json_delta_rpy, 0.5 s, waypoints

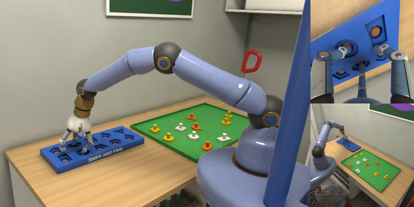R 627 340 39, 21 14 -97, 80 54 25, 60, tips 0 -38 146, 33 19 147, -33 19 147. Base. Camera -253 763 553, 68 -66 -32, -68 -73 5

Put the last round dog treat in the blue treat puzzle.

{"arm": {"position": {"x": 1.3, "y": 0.5, "z": 13.5}, "rotation": {"roll": 0.1, "pitch": 0.0, "yaw": 0.1}, "grip": 0.43, "thumb": {"thumb_x": 0.0, "thumb_y": -1.1, "thumb_z": 0.4}, "index": {"index_x": 0.1, "index_y": 0.0, "index_z": -0.1}, "middle": {"middle_x": -0.2, "middle_y": 0.5, "middle_z": 0.7}}, "base": {"forward": 0.2, "left": 0.2, "turn_left": 0.0}}
